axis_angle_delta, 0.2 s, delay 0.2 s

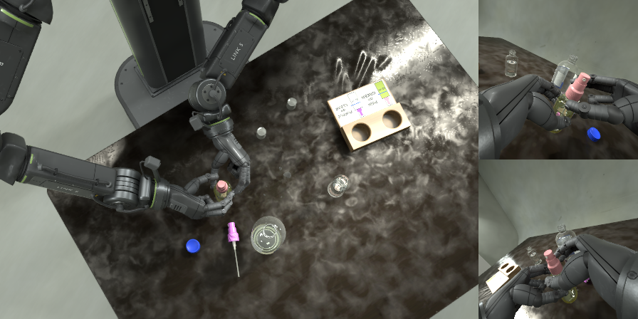R 450 -140 135, -3 89 -45, 100 6 6, 38, tips 13 14 105, 20 64 105, 5 65 106, -8 34 56, -18 33 50. L 448 -130 95, 54 -69 -48, -78 -62 1, 30, tips 12 -15 105, 20 -58 105, 4 -57 106, -9 -36 47, -18 -35 43. Base. Camera 662 -230 1287, -20 13 -97, 54 84 0

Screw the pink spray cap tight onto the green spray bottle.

right position: 0.3 -0.2 1.3; rotation: -0.67 -0.51 0.55 13.6; gripper: 3.8; thumb: 0.0 -0.1 0.0; index: 0.0 0.0 0.0; middle: 0.0 0.0 0.0; ring: 0.0 0.0 0.0; little: 0.0 0.0 0.0
left position: 0.3 0.3 1.4; rotation: 0.69 0.24 -0.68 10.8; gripper: 1.5; thumb: 0.2 -2.1 -0.4; index: -0.1 1.1 -0.3; middle: 0.0 1.0 -0.4; ring: 0.0 0.1 0.0; little: 0.0 0.0 0.0
base: 0.0 0.0 0.0
